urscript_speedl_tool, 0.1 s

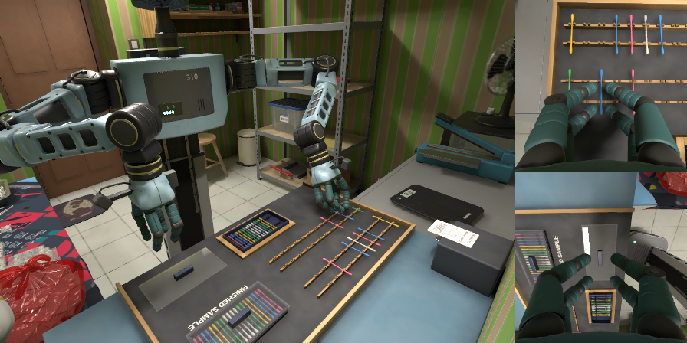R -206 347 456, 0 100 0, -68 0 73, 26, tips 19 -21 131, 19 21 131, -19 21 131, -19 -21 131. L 209 450 691, 34 87 -37, -73 0 -69, 9, tips 19 12 131, 19 -12 131, -19 -13 131, -19 12 131. Base. Camera 492, -2 43 90, 100 4 0

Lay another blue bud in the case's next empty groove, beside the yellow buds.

speedl(in_tool([0.000, 0.000, 0.000, 0.00, 0.00, 0.00]), a=5) # right
rq_move(195) # right
set_thumb([0.000, 0.000, 0.000]) # right
set_index([0.000, 0.000, 0.000]) # right
set_middle([0.000, 0.000, 0.000]) # right
set_ring([0.000, 0.000, 0.000]) # right
speedl(in_tool([-0.005, 0.001, 0.002, 0.00, 0.00, 0.00]), a=5) # left
rq_move(255) # left
set_thumb([0.000, -0.026, 0.000]) # left
set_index([0.000, 0.025, 0.000]) # left
set_middle([0.000, 0.031, 0.000]) # left
set_ring([0.000, -0.026, 0.000]) # left
set_base([0.000, 0.000, 0.00])
